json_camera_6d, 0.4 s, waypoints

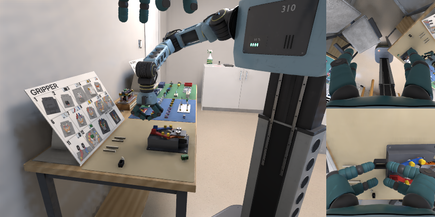R -69 54 813, -1 94 34, 98 7 -17, 20, tips 19 -18 108, 19 18 109, -19 13 106, -19 -13 106. L -17 -142 262, 0 94 33, -50 -29 82, 112, tips 19 66 131, 19 -66 131, -19 -66 131, -19 66 131. Base. Camera 401, 0 -94 -33
{"right": {"position": [-0.069, 0.054, 0.813], "rotation": [0.180, -0.334, 0.925, 0.984, 0.068, -0.167], "gripper": 0.020, "thumb": [0.019, -0.018, 0.108], "index": [0.019, 0.018, 0.109], "middle": [-0.019, 0.013, 0.106], "ring": [-0.019, -0.013, 0.106]}, "left": {"position": [-0.017, -0.142, 0.262], "rotation": [-0.867, 0.167, -0.470, -0.499, -0.286, 0.818], "gripper": 0.112, "thumb": [0.019, 0.066, 0.131], "index": [0.019, -0.066, 0.131], "middle": [-0.019, -0.066, 0.131], "ring": [-0.019, 0.066, 0.131]}, "base": [0.000, 0.000, 0.000]}

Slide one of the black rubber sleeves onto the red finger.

{"right": {"position": [-0.043, 0.087, 0.745], "rotation": [0.167, -0.327, 0.930, 0.986, 0.060, -0.156], "gripper": 0.005, "thumb": [0.019, -0.014, 0.106], "index": [0.019, 0.011, 0.106], "middle": [-0.019, 0.013, 0.106], "ring": [-0.019, -0.013, 0.106]}, "left": {"position": [-0.017, -0.141, 0.262], "rotation": [-0.867, 0.167, -0.470, -0.499, -0.287, 0.818], "gripper": 0.112, "thumb": [0.019, 0.066, 0.131], "index": [0.019, -0.066, 0.131], "middle": [-0.019, -0.066, 0.131], "ring": [-0.019, 0.066, 0.131]}, "base": [0.000, 0.000, 0.000]}
